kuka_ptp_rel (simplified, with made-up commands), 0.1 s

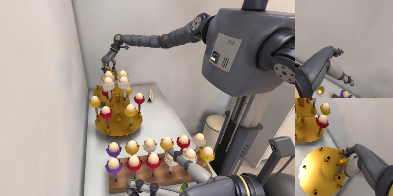R joints 21 64 -9 63 92 -69 -57, 506 -580 230, -1 0 -100, 86 51 -1, 30, tips 15 24 124, 23 70 126, 7 69 125, -10 40 65, -21 39 59. L joints -40 62 24 124 51 -1 90, 478 322 407, 54 -83 -16, -84 -53 -10, 96, tips 15 12 123, 21 -106 124, 4 -106 125, -13 -107 122, -28 -104 102. Torso joints 824. Base. Camera 554 507 691, -24 -81 -53, -96 26 3

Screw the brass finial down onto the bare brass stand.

R: PTP_REL {A1 8.15, A2 -2.65, A3 -3.59, A4 -8.47, A5 -1.71, A6 -7.46, A7 -11.84}
R: GRIP(30.0)
L: PTP_REL {A1 -0.07, A2 0.00, A3 0.06, A4 0.03, A5 0.00, A6 0.02, A7 0.00}
